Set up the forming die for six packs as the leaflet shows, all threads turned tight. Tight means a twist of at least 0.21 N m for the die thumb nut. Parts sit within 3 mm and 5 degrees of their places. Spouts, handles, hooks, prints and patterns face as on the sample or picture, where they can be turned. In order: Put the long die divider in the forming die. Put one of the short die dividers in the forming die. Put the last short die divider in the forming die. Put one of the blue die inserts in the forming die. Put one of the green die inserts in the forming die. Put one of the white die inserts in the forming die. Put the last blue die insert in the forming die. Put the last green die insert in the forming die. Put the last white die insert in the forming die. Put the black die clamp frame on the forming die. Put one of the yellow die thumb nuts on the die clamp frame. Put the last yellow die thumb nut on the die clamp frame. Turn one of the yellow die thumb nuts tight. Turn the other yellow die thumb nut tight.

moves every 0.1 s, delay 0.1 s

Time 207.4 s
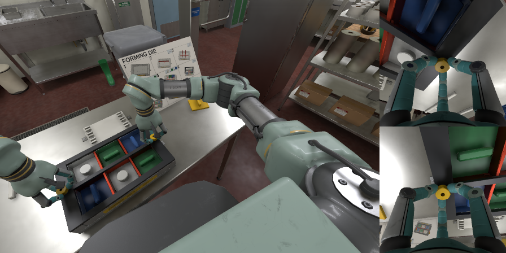C550 R459633345500600501400500501023t500481645i517509645m482509646e529577346 L391633290501600500526499403023t500519645i518490646m484491645e358549233 E473550

Rt500498500i501501500m499501500 Lt500502500i501499500m499499500
Rt500497500i502501500m498501500 Lt500502500i502499500m498499500
R501499498t500497499i503502499m498501499 Lt500503500i503498500m497498500
hold
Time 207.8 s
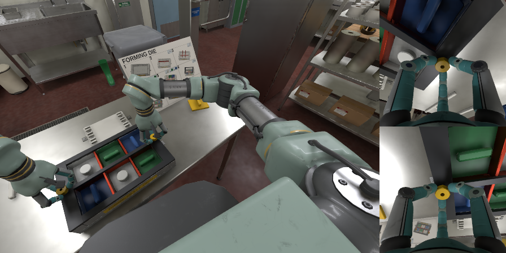C550 R459632344500600500400500501028t500478645i519510646m479510647e529577346 L391632291500600500526500404028t500522646i520489646m482491646e358549233 E473550

R501499499i502501500
Lt500501500m497498500
R501499499500492500500 L502499500500492500500t500502500i501499500m497498500
R501499499500477500500 L502499500500477500500
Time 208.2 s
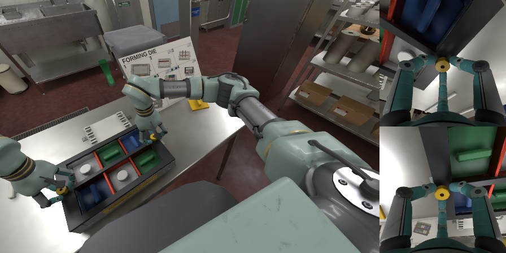C550 R458633344500600500400500501032t500477645i521512645m478511646e529577346 L391632291500600500527500404033t500525646i522488646m479489646e358549233 E473550

R501499500500459500500m499501500 L502499500500459500500t500502501m498498501
R502498500500445500500t500499501i501501500 L501498499500445500500
R502498500499437500500t500498502i501501501m499502501 L501499499500437500500
R502498499499433500500 L501498499500434500500i500499500
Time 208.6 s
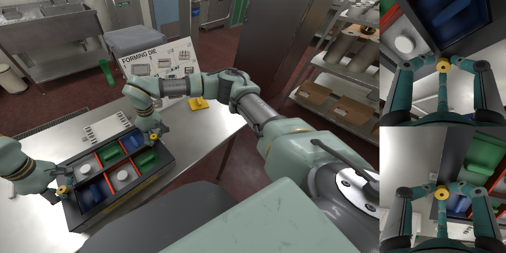C550 R458633344500600500412501453033t500476645i522512645m477512646e529573347 L391633291501600500569499427037t500527647i523487646m477487647e358551233 E473550

R501499499500432500500t500498501i501501501 L501499499500433500500
R501499499500432500500 L501498499500432500500
R501499499500432500500i501501500 L501499499500432500500
R501498500500432500500t500499500 L502498499500432500500
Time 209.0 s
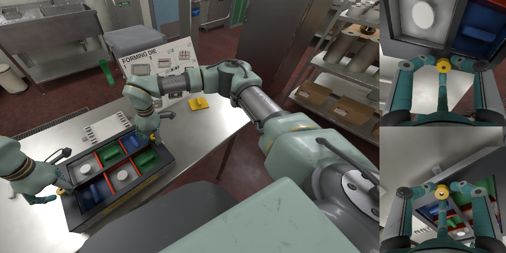C550 R458633344501600500473500404036t500474647i523513646m477513647e528567348 L391633291501600500600499500038t500527647i523487646m477487647e357555231 E473550

R502498500500432500500 L502499499500433500500e501508502
R502498500500432500500 L502498500500433501500
R502499499499432500500 L501499500500433500500
R501499499499432500500 L502498500500433500500
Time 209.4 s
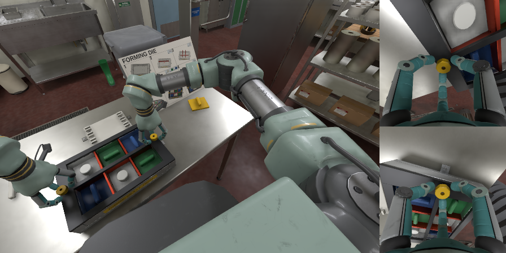C550 R459632344501600501552500415037t500473647i523513646m477513647e528560349 L391632291500600500569500572038t500527647i523486646m477487647e357559231 E473550

R501499499500433500500 L501499499500432500500
R501498499500433501500 L501499499500432500500
R502499499500432500500 L501499499500432500500
R502498500500432500500 L502498499500433500500
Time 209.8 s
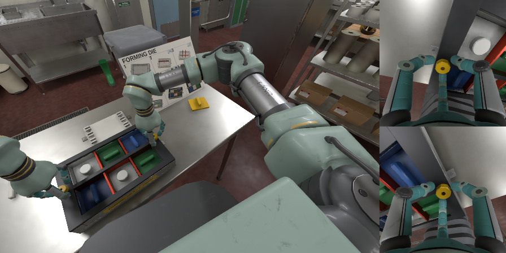C550 R458632344500600500598500479037t500473647i523513646m477513647e526555348 L391632291500600500496500600038t500527647i523486646m477487647e357563230 E473550

R501499500500432500500 L502498499499433500500
R501498500499432500500 L502498500500433500500
R502499499499432500500 L501499500500433500500
R502498499500432500500 L501499500500433500500
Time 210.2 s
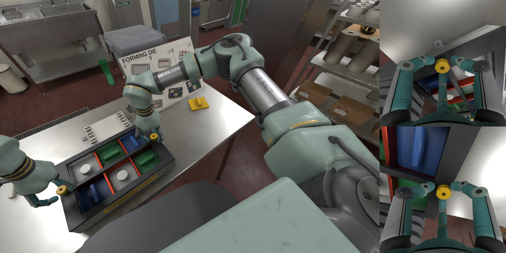C550 R458632344501600500582500557037t500473647i523513646m477513647e525551348 L391632291500600500425500566038t500527647i523486646m477487647e358568229 E473550

R501499499500432500500 L501499499500433500500
R501499499500432500500 L502499499499432500500
R501499500500436500500 L502499499500436500500
R502499500499443500500 L502498500500442500500
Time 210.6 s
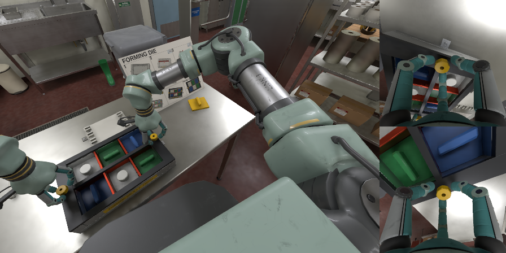C550 R458632344501600500515499599037t500473647i523513646m477513647e524547348 L391632291500600500400500491038t500527647i523486646m477487647e358573228 E473550

R502499499500457500500 L501498500500457500500
R502498499500475500500 L502498500500476500500
R501498499
L502499499500498500500
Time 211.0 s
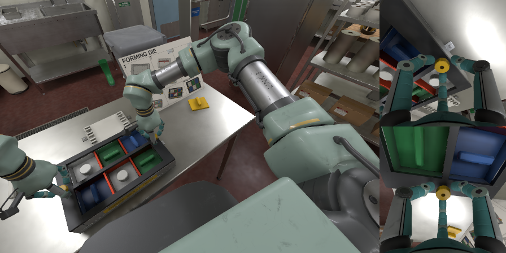C550 R459632344500600501468500595037t500473647i523513646m477513647e523545347 L391632291501600500415500447038t500527647i523486646m477487647e359577228 E473550

hold
hold
Rt500505500i496498500m505498500 L501498499t500495500i496502500m505503500
R502499499500503500500 L501497499500503500500
R502499499500515500500t500505500i496498500m505497500 L501497499500515501500t500495500i496502500m505503500
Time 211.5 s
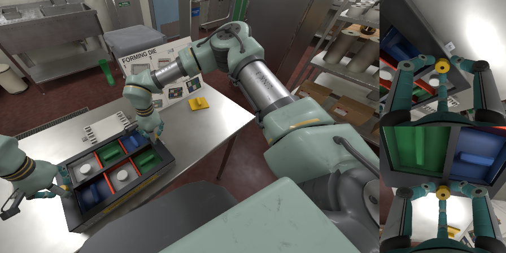C550 R458632344501600500468500595034t500475647i522513646m479512647e523545347 L391632291501600500416501446034t500525647i522487646m479488647e359577228 E473550

R502499499500531501500t500505500i496498500m505497500 L501498499500530501500t500495500i496503500m505503500
R502499499500547501500t500505500i496498500m500499499 L501499499500546501500t500495500i496503500m505503500
R502499499500557501500t500505500i498499500m500499499 L501499499500556500500t500497500i501500500m501500500
R502499499500562500500t500504498i495497498m506494497 L502499499500562500500t500492496i490507495m512506494
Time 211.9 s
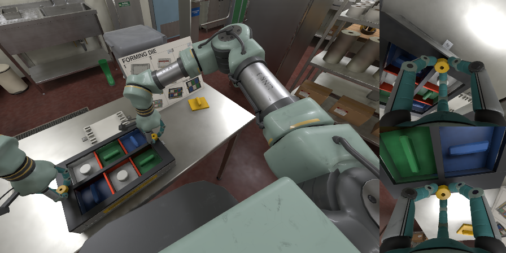C550 R458632344500600500506500600026t500481647i519511647m481513647e524546347 L391632290500600500402500481026t500520647i519488647m482491648e359575228 E473550

R502499499500564500500t500511494i484491491m518488491 L501499499500563500500t500485492i481512488m521510487
R501499499500565500500t500516492i477488487m524486487 L502498499500564500500t500483490i476514485m527512483
R501499499500565500500t500515492i477489487e502515501 L501498499500564500500t500481490i475515484m529512482
R501498499500565500500m521488488 L501497498500564500500t500480489i474517482m531512480
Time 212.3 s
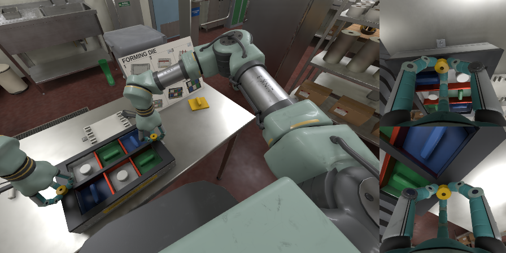C550 R459632344500600500573500568023t500483646i519509646m484510646e525549348 L391632291500600500416500554022t500517646i517489646m482493646e358570228 E473550

R501498500501565500500i476491487 L501497498500563500500
R502498500501565500500t500516492i475490486 L501497498500563500500m531511480
R502498499501565500500 L501497498500563500500m532510480e500483505
R502498499500565500500t500518490i472489484m524487485 L500497498500564500500
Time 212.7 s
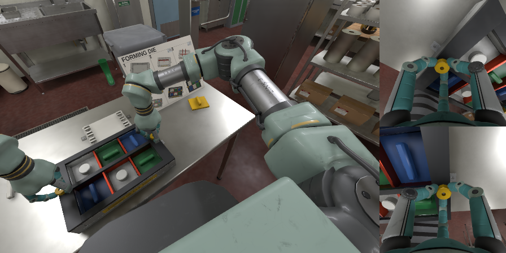C550 R458631344500600500600500497022t500482646i519509646m484510646e526552348 L392631290501600500476500597022t500517646i516489645m482493646e358565229 E473550

R503498499500564500500t500521489i470488482m526485483e502517500 L500497498500563501500
R503499499500558500500t500522488i469487480m527485482 L500498498501557501500
R503498498500551500500 L499497498501549501500
R503499498500539500500 L499498498501538500500m532509480
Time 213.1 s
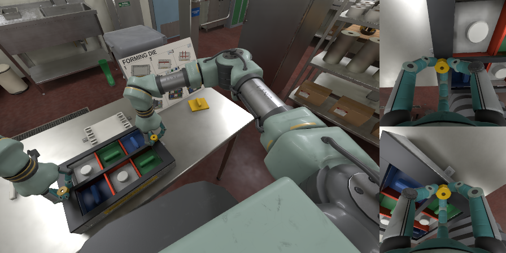C550 R458634344500600500572500431022t500482646i519508646m484509646e527560348 L392635290500600500547500589022t500517646i517489646m482493646e357562230 E473550

R503498498500530500500 L499497498500529500500
R503498497500524499500 L499497499500523500500
R503498497500522499500i469489481 L499497499500521501500
R503498497500521499500 L499497499500521501500m533508480
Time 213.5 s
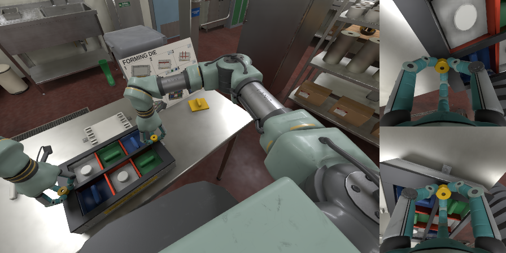C550 R458634344500600500542500409022t500482646i519508646m485510646e528563348 L392634290501600500575499566022t500518646i517490645m482493646e357560230 E473550

R503498497500520500500 L499497499500521501500
R503498497500520500500 L498497499500521500500
R503498497500521500500i468490480 L498497499501520500500m533507480
R503498497500521499500 L498497499501520500500
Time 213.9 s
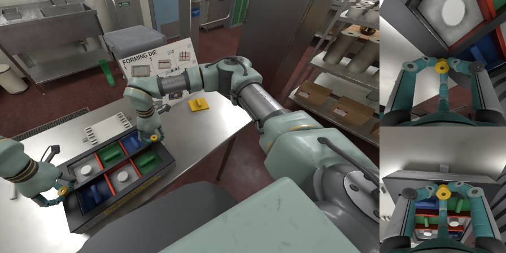C550 R458634344500600501519501402022t500482646i519508646m485510646e528564348 L392634290501600499589500545022t500518646i517490646m483493646e357559231 E473550

R503498497499521499500 L498497499501520501500
R503498496499521500500 L498497500500521501500
R503498496499521500500 L499497500500521501500
R503498496500521500500 L499497500501520501500i474517482m533506480
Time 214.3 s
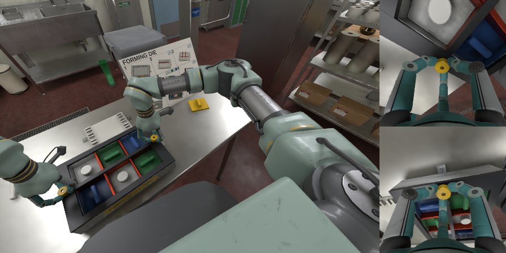C550 R458634345500600500494500400022t500482646i519509646m484510646e528566348 L392634290501600499598499522022t500518646i517490646m483493646e357557231 E473550

R502498496500521499500 L499497500501520500500
R502498496500521499500 L498497500501521500500
R502498496499521499500 L498497500500521500500
R502498496499520500500t501522488i467490480 L499497500501521501500
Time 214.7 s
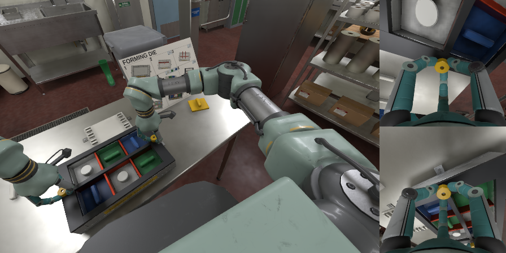C550 R458634345500600501469501405022t500482646i519508646m485511646e529568347 L392635290501600499600499497022t500518646i517490646m483493646e357556231 E473550

R502498496499520500500 L499497500501521501500
R502498495500521500500t501521488i467492480 L499497500501521501500
R502498495500520500500 L499497500500520501500i474519481m534504479
R502498495499514500500t501521488i466493480m525482483 L499497500500514501500
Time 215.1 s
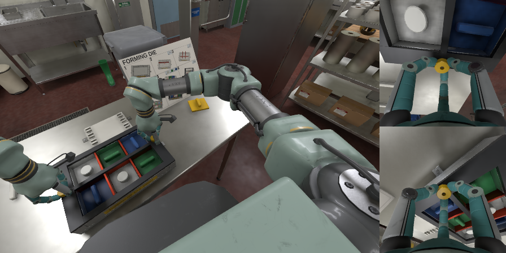C550 R458634345500600501447501415022t500483646i520507646m486512646e529570347 L392635290501600500596499473022t500518646i516489645m482494646e357555231 E473550

R502498495499508500500
R502498495499503499500 L499497500501503500500
Rt501521488i465494480m523481483 Lt499481489i476521481m536502479
hold
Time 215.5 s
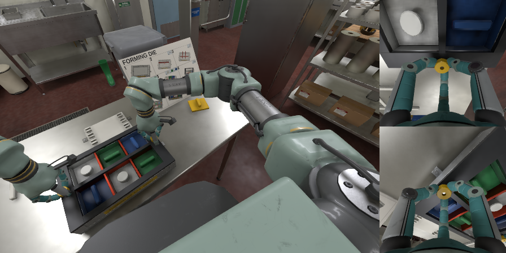C550 R458634345500600501440500420022t500483646i520507646m486512646e529571347 L392635290501600499593499465022t500517646i516488645m482494646e358554232 E473550

R502498495499502500500
R502498495499507500500t501521488i464495479m523480482 L499497500501507501500t499481490i477521482m536501479
R502498495499514500500 L499497500501514501500
R502498495500519500500t501521488m523479483 L499497500501520501500
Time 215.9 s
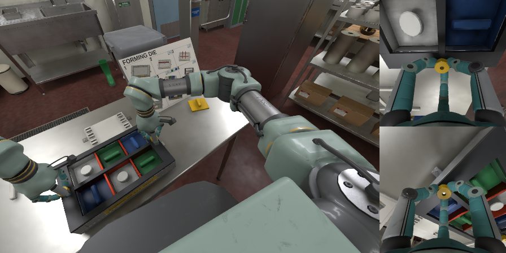C550 R458634345500600500436500423022t500483646i520507646m486512646e529571347 L392635290501600500592499461022t500517645i516488646m483494646e357554231 E473550

R502498495500521500500t501521488i464496479 L499497501500521500500t499482490i477522482m537500479
R502498495499522499500t501521488 L499497501500522500500
R501498495499522499500t502521488 L499497501501522500500
R501498494499522500500t502521488i463497479m522477482 L499497501501522501500t499482490i478524482m537498479
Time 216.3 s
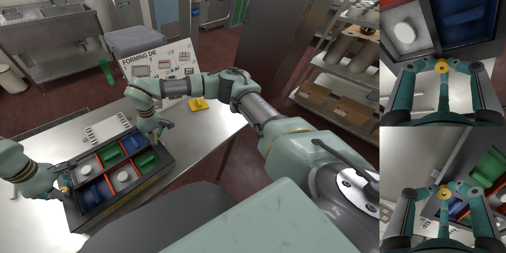C550 R459634345500600501420500440022t500483646i519507646m486514646e529573347 L392635290501600499580499440022t500517645i516487645m482495646e358553232 E473550

R500498496500520500500t502521488i464498479m523475481 L499497501501521501500
R499498497500514500500t502520489i465500480m523474481 L499497501501515501500t499482490i480527481
Rt502520489m523473481 L499497501501509500500
Rt502520489i466502481m522471481 Lt499481490i481529481
